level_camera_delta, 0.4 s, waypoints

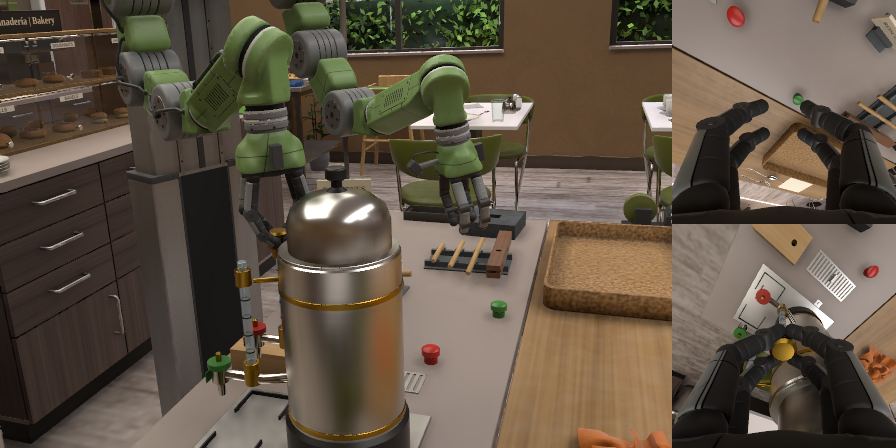R -96 297 924, 3 100 -4, 95 -2 30, 0, tips 19 -5 145, 18 9 146, -18 10 146, -18 -9 147. L 219 371 1187, 17 98 3, -18 0 98, 34, tips 19 25 147, 18 -25 146, -18 -25 147, -18 25 147. Base. Camera 1331, -1 29 96, 100 5 0

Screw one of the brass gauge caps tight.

R500500500503598496510t495483505i500495501m500492501r500508498 L500500500500500500499t500500500i500500500m500500500r500500500 B500500500
